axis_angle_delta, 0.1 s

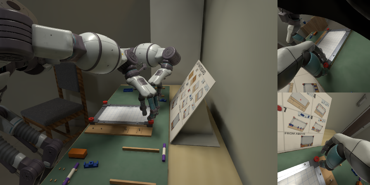R 842 -138 872, 3 -4 -100, 69 -72 5, 28, tips 22 34 153, 34 82 155, 9 83 155. L 856 83 853, -3 -3 -100, 53 85 -4, 28, tips 21 -34 153, 34 -81 155, 9 -82 154. Base. Camera 932 -871 1242, -16 93 -34, 99 16 -4

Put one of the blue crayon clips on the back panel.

right position: -1.9 -2.6 0.7; rotation: 0.00 -0.01 -1.00 3.0; gripper: 2.7; thumb: 0.0 0.0 0.0; index: 0.0 0.0 0.0; middle: 0.0 0.0 0.0
left position: 0.6 1.4 2.2; rotation: 0.00 0.00 1.00 2.3; thumb: 0.0 0.0 0.0; index: 0.0 0.0 0.0; middle: 0.0 0.0 0.0
base: 0.0 0.0 0.0
